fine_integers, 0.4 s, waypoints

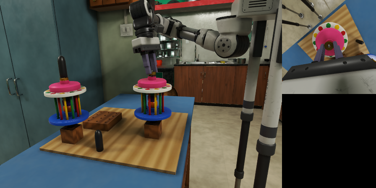R 533 192 1084, -19 8 -98, 38 92 -1, 28. Base. Camera 351 862 1172, 31 -92 -25, -95 -31 -4
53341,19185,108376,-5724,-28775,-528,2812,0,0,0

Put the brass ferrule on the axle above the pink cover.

53346,19183,107541,-5726,-28781,-544,5011,0,-1,0
